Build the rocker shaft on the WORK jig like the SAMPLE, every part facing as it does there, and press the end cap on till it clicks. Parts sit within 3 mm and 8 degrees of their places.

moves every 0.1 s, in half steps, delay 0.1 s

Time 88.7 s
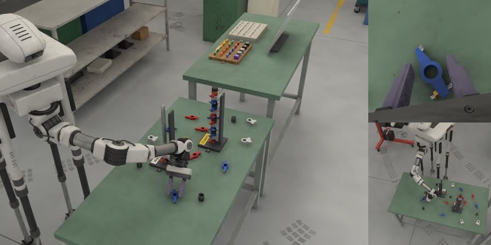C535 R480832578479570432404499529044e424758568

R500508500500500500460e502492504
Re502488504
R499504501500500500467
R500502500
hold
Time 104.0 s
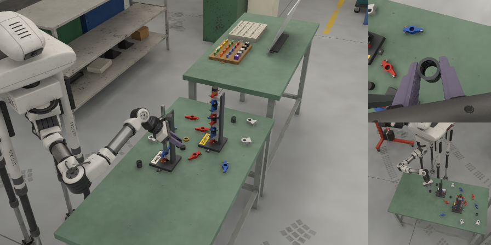C535 R488774606570571511515500401027e391760533

R451410558500470500500
R451410558500468500500
R451410558500466500500
R455416554500466500500
R460426553500468500500
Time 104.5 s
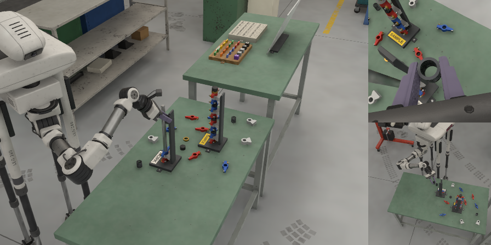C535 R476751620564571529541500409027e394749534

R470448556501476501500
R480470560501482501500
R490492564500490500500
R497504562500494500500e536494528
R499510554
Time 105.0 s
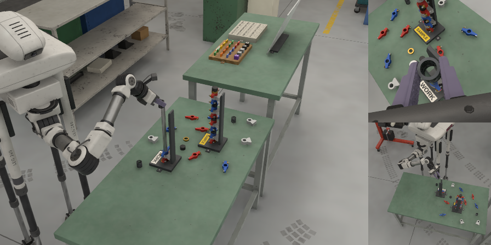C535 R470742635558571539556500417027e400742539

R500510538
R501506520
hold
R500500500
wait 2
R503504506
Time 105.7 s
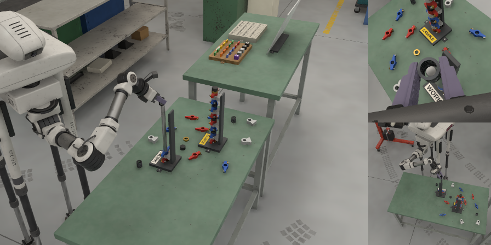C535 R470744641558571540556500417027e405741543

R506510511
R506514508
R503514503
R500516500
R500522500
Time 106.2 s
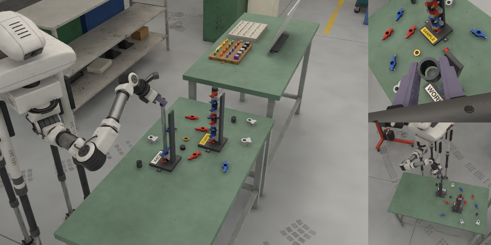C535 R471746643558571540556500417027e406742544

R500540500
R500560500
R500582500
R499596499
R499606499
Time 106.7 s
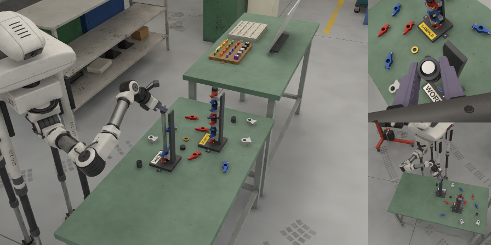C535 R471758643558571540556500417027e404748542

R500608500
R500608500
R500606500
R500606500
R500606500
